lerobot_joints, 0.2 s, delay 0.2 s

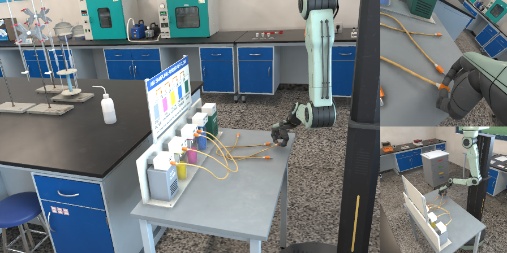R joints 69 -22 100 25 -47 -36, 267 -255 19, 6 5 -100, 72 -70 1, 0, tips 22 42 128, 24 68 131, 8 54 76, -13 52 67. Torso joints 832. Base. Camera -85 1458 895, 41 -82 -39, -91 -41 -9
{"j1.pos": 69.5, "j2.pos": -22.0, "j3.pos": 99.6, "j4.pos": 25.2, "j5.pos": -47.0, "j6.pos": -36.1, "grip.pos": 0, "thumb_x.pos": 22.2, "thumb_y.pos": 42.4, "thumb_z.pos": 127.7, "index_x.pos": 24.4, "index_y.pos": 68.5, "index_z.pos": 130.7, "middle_x.pos": 8.1, "middle_y.pos": 53.8, "middle_z.pos": 75.8, "ring_x.pos": -13.4, "ring_y.pos": 52.2, "ring_z.pos": 67.5, "t1.pos": 832.2, "forward.pos": 0.0, "left.pos": 0.0, "turn_left.pos": 0.0}

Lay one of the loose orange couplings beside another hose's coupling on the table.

{"j1.pos": 68.8, "j2.pos": -23.2, "j3.pos": 97.3, "j4.pos": 23.8, "j5.pos": -42.6, "j6.pos": -33.3, "grip.pos": 0, "thumb_x.pos": 22.7, "thumb_y.pos": 44.4, "thumb_z.pos": 126.7, "index_x.pos": 24.9, "index_y.pos": 65.5, "index_z.pos": 129.7, "middle_x.pos": 8.1, "middle_y.pos": 53.3, "middle_z.pos": 76.6, "ring_x.pos": -13.3, "ring_y.pos": 52.3, "ring_z.pos": 67.5, "t1.pos": 832.3, "forward.pos": 0.0, "left.pos": 0.0, "turn_left.pos": 0.0}
